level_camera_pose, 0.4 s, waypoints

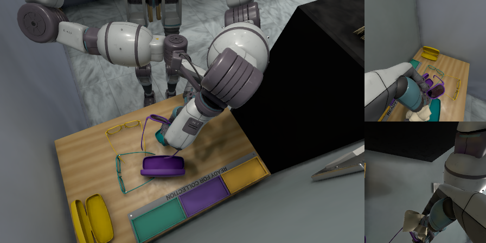R 61 494 265, -21 19 -96, 76 -59 -28, 0, tips 21 48 153, 25 67 155, 9 56 79. L -1 506 230, -22 85 48, 32 -40 86, 0, tips 21 -47 152, 35 -63 155, 9 -65 154. Base. Camera 743, 6 90 43, 100 -6 0
R515623316479519404576441472000t500500500i500500500m500500500 L500626307478585548532460586000t500500500i500500500m500500500 B500500500

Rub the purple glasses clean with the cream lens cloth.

R514629312480519404575441472000t502513496i502488496m500500501 L500626308t503474489i495515494m498512494
